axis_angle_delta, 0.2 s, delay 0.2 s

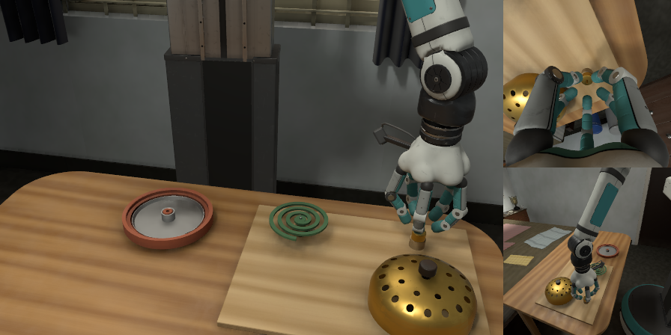R 484 429 70, 0 0 -100, 4 100 0, 34, tips 0 -25 146, 24 -8 147, 14 20 147, -15 20 147, -24 -8 146. Camera 1182 229 570, -85 -10 -51, -12 99 -1

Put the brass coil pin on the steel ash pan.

position: -0.1 0.0 -0.6; rotation: 0.90 -0.41 0.12 0.2; gripper: 3.4; thumb: 0.0 0.1 0.0; index: 0.0 0.0 0.0; middle: 0.0 0.0 0.0; ring: 0.0 0.0 0.0; little: 0.0 0.0 0.0
